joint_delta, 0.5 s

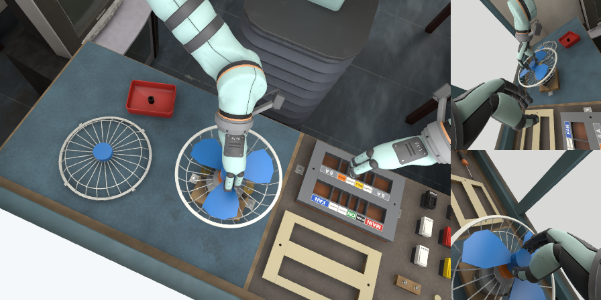R joints 96 36 -106 98 61 -53 103, 513 -16 169, 2 1 -100, 94 34 2, 30, tips 13 18 104, 19 60 104, 5 61 104. L joints 84 83 -89 121 99 -39 15, 432 204 252, 0 0 -100, -61 79 0, 22, tips 12 -22 105, 20 -57 106, 5 -57 105. Torso joints 298. Base. Camera 714 -15 756, -38 -5 -93, -38 92 11

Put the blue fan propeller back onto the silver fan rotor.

R503503498504515498492485t504534486i499484496m500484495 L502501501501502498501501t500500500i500500500m500500500 T499 B500500500
